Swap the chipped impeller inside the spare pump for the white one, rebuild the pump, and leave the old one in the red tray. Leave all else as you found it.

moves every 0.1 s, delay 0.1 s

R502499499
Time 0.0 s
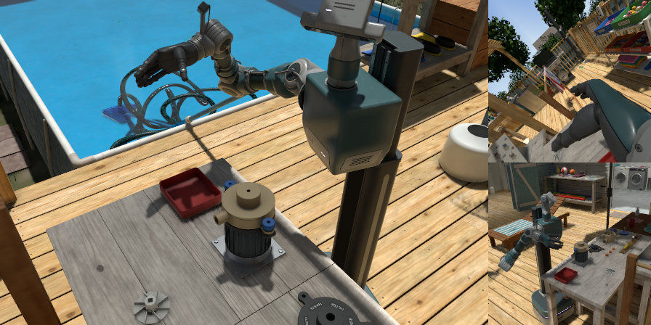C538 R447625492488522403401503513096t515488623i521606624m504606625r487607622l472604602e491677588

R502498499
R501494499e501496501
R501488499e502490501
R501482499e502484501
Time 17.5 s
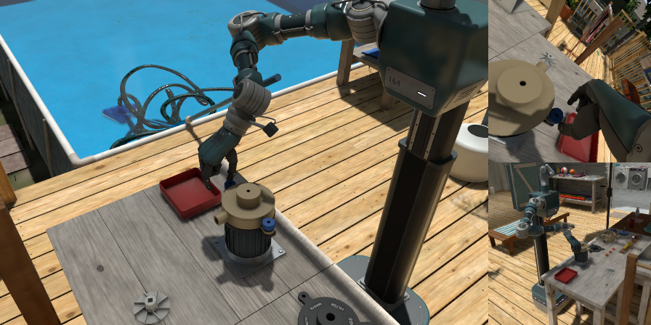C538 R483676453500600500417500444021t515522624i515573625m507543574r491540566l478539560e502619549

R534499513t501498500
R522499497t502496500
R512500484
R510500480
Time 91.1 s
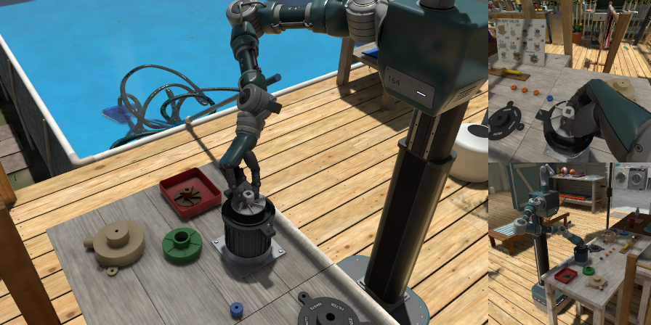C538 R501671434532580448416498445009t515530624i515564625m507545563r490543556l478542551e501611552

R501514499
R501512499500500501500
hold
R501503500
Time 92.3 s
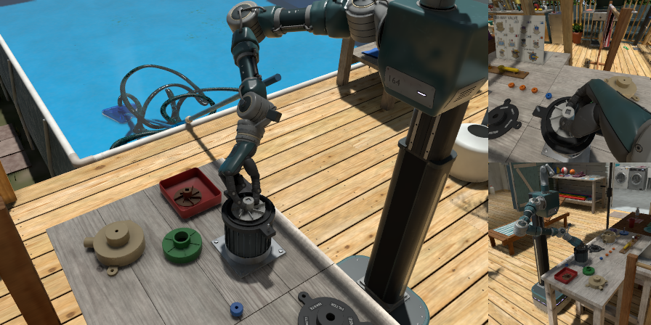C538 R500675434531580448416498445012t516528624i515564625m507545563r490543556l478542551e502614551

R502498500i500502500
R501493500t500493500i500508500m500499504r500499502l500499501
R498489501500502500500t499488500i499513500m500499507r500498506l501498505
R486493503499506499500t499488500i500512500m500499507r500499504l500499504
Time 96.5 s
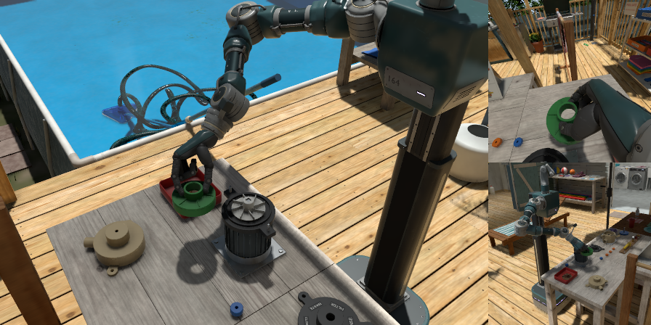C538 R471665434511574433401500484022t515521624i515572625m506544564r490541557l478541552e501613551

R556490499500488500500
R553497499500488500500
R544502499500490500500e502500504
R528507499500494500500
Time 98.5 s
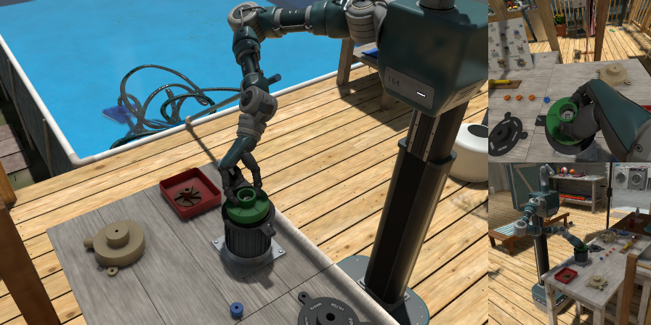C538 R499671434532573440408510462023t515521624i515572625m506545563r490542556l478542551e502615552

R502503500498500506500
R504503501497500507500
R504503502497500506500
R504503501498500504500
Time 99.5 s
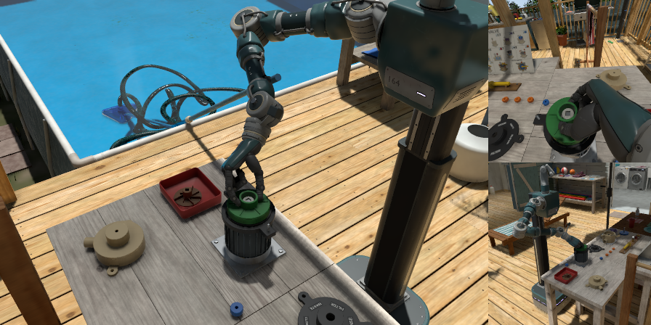C538 R500673434526574437408500462023t516520624i515572625m506545563r490542556l478542551e504618554

R502500501
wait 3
Rt500510498i501491498
Rt500501500i500499500
Rt500499500i500501500
Rt500498500i500501500
Rt500498500i500502500
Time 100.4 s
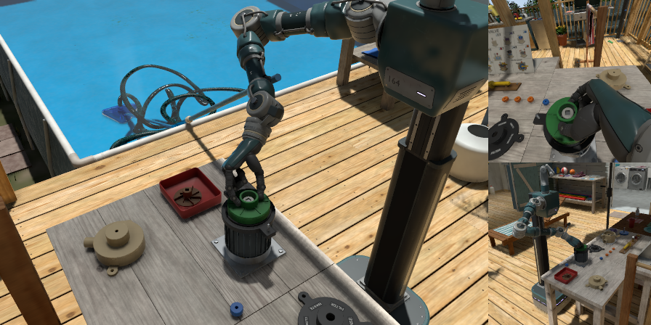C538 R501673434526574437408500462027t516518624i515574625m506545563r490542556l478542551e504618554

R501499499t500500499i500499500
R500491500t500495500i500505500m500500502r500499501l500499501
R495483500500502501500t500489500i500511500m500499505r500497503l500500503
R479485503500506500500m500498507r500499506l500499504e498487503
R462493504499509500500i500507500m500499507r500499505l501498506
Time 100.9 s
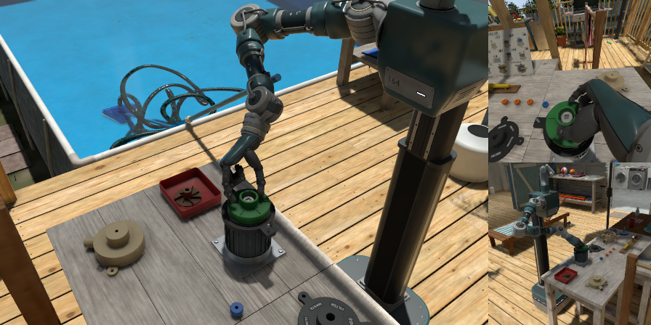C538 R499669435524574437407499464038t516510624i515582625m506544566r490540558l478542553e504617554

R449501506499512500500m500500506
R444506506499513500500t499503500r500500502l500500502
R437512506500514501500t495513500r500500502l500500502
R439516503499514501500m500500501r500500502
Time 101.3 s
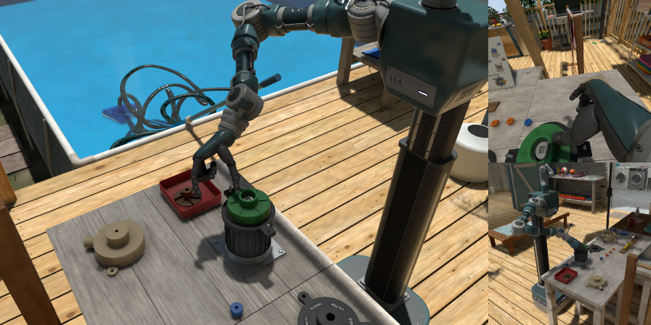C538 R478670438514573433402500479047t516503624i515587625m506544573r490540563l478540558e504614555

R444514505499514501500t499502500r500500502l501499502e496507489
R447513507499514501500t500499500e495506487
R447514507499513501500r500500501e494508483
R446517506499513500500
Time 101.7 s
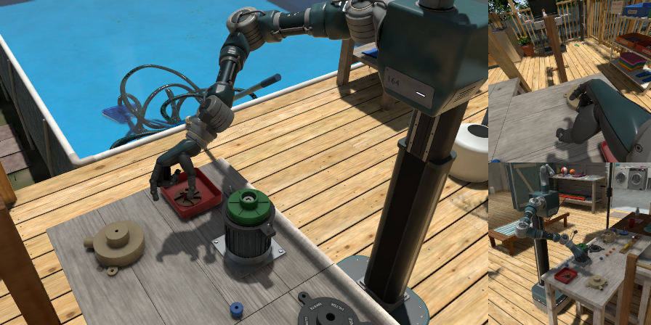C538 R454676439501572431400500498043t515507624i515587625m506543574r490540565l479539560e502617550

R446520505499513500500
R449522505499513500500
R455528505499512500500
R462531504499510501500
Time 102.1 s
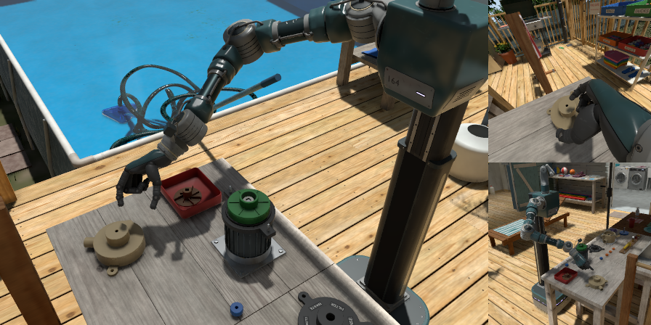C538 R431685442490571430401500515043t515507624i515587625m506543574r490540566l479539560e500623541

R477530503500506501500e499517475
R490523501500503500500
R499513500
hold
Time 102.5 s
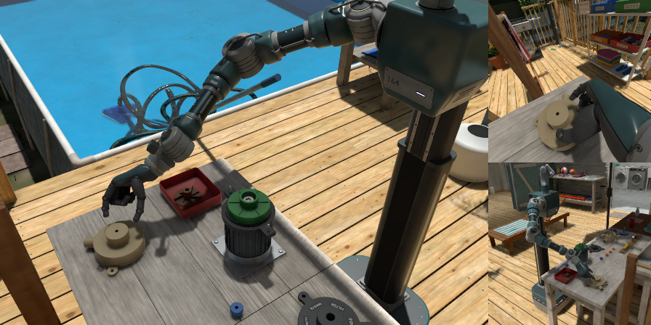C538 R422696443485571431402501522043t515507624i515587625m506543574r490540566l479539560e499629532

hold
hold
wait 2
R501498500
R501497500
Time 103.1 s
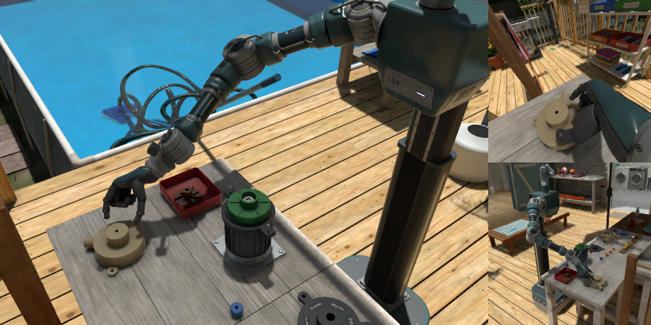C538 R422697443485571431403500522043t515507624i515587625m506543574r490540566l479539560e500630531

hold
hold
R501499499
hold
Rt500499501i501501501m500500501
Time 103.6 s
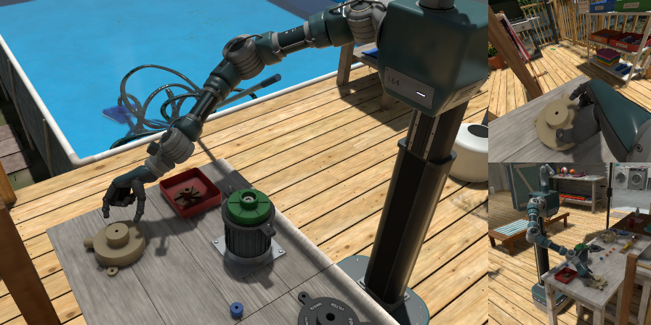C538 R422696443485571431403500522043t515507624i515587625m506543574r490540566l479539560e500630531

Rt500495501i502506501m499501512
Rt500489501i505512501m498512533
Rt501485499i506515499m499542546
Rt501487498i507512498m501555535
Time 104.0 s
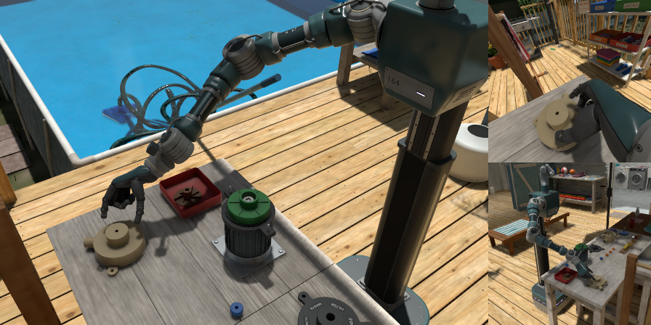C538 R422696442485571431403500522054t515501625i517594626m505545590r490540566l479539560e499630531

Ri504506498m502548515
Rm501526502
hold
Rm500503500
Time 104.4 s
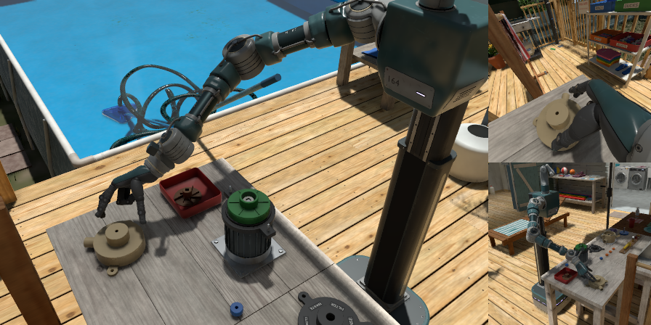C538 R422696442485571431403500522096t515488623i523603625m506605625r490540566l479539560e499630531

R501502498t500505501i500496500m500493500
R500506493t500511501i500491500m500488500
R499509487t499513501i501492499m500488500
R498511484t499513500i501495498m500488500
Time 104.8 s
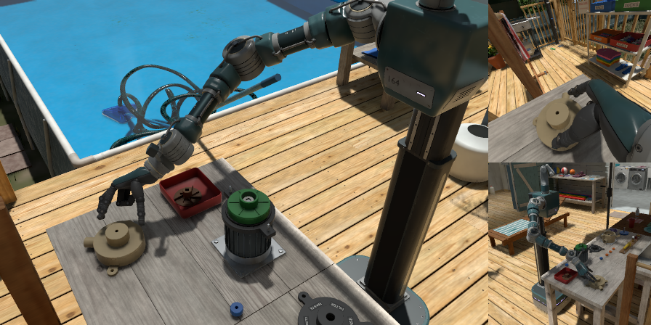C538 R422697442485571431403501522089t516494624i523597627m506599625r490540566l479539560e500631530

R498511485500501501500t500512500i500493499m500488500
R499509488t500512500i500489500m500488500
R501506493t500512500i500487500m500488500
R501502497t500511500i500488500m500489500
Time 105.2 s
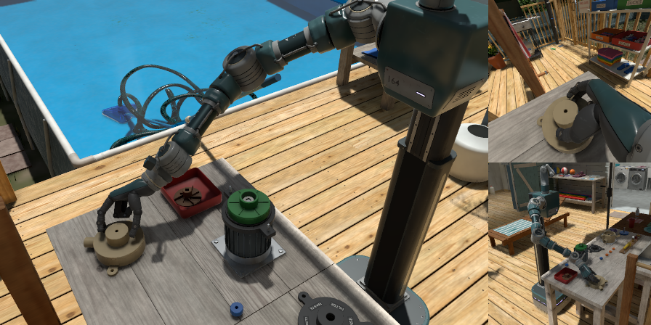C538 R420702436484571431403500523060t515510624i524586625m506584625r490540566l479539560e500635522

Rt500506499i500498500m500497499l500500499
Rt502527494i499490498m500488496r500501498l500500498
Rt504546485i498481496m500479493r500500497l500500497
Rt505549481i498477495m499475491
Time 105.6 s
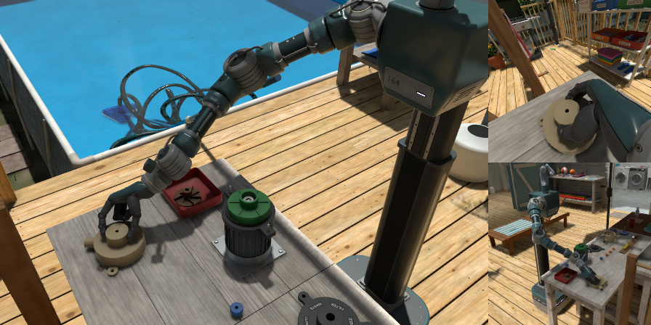C538 R420703435484571431403500523049t515515624i524579625m506580625r490540565l479539559e500635521

Rt505551479i497473493m499471490r500500497l501501497
Rm499470490r500500497
Rl501501498
Rt505551478i498473493r499500497l500500498
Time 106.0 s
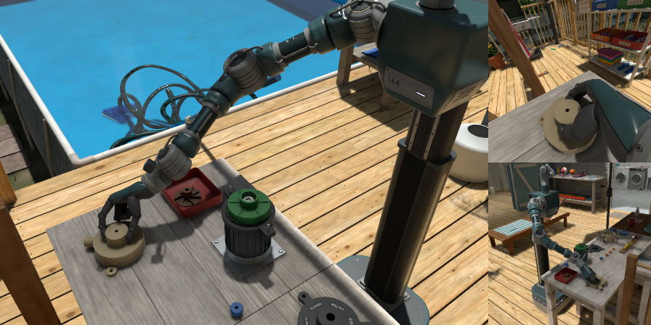C538 R420703435484571431403500523047t515516624i523578625m506579625r491540561l479540555e500635521

Rt505550480i498475494m500473491l500500498
Rt504547482i498477495m500475492r500501497l500500498
Rt503544485i498479496m500476493r500501498l500501498
Rt503541486i498480496m500478493
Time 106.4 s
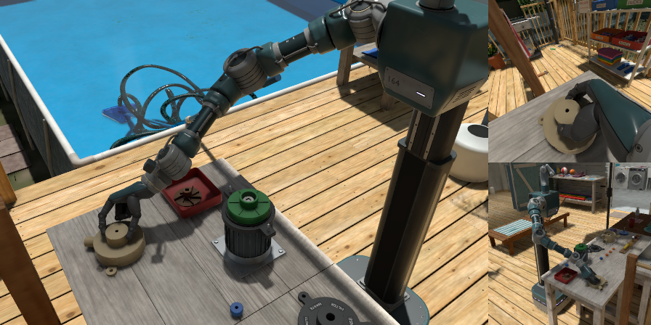C538 R420703435484571431403500523047t516516625i524578625m506579625r490540558l479540553e500635521

Rt502539488i498481496m500478494r500501499l500501499
Rt502537489i498482496m499479494r500502499l500501499
Rt502536489m499480494
hold
R502493500t502539488i498481496m500478494
R502482500t503545484i498478495m500476492r499501500
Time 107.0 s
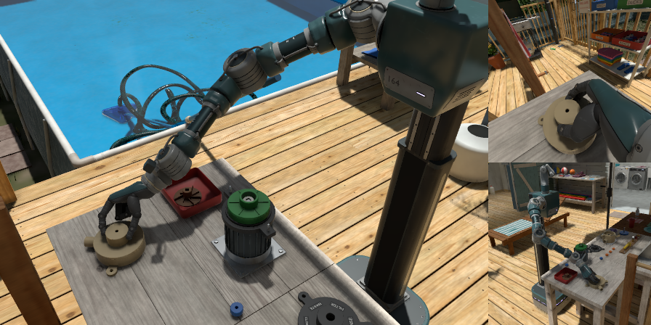C538 R420703435484571431403500523048t515515624i524577625m506579625r490542556l478542551e500635521

R506466500500498500500t504548481i498477494m500474491
R512453500500497500500t505547482m499474491e490471522
R521448500500495500500e491468526
R529450499500493500500e495471527
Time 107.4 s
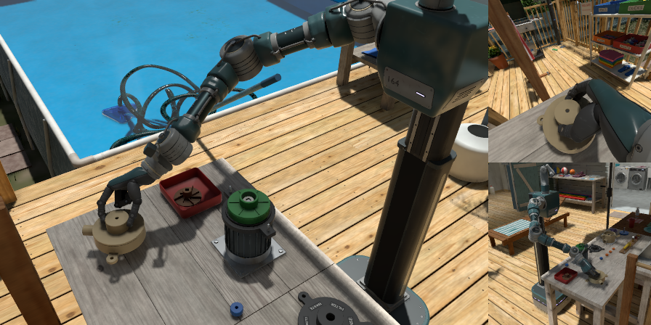C538 R423689435485571431402500521047t514516624i524577625m506579625r490543556l478542551e498628527

R536456498500490500500t505545484i498478495m499475492e499475528
R541461498500489500500e501478526
R546466498500488500500t504543485i498480495m500476492e504481527
R549471498500487500500t504542486i498481496m500477493e505483524
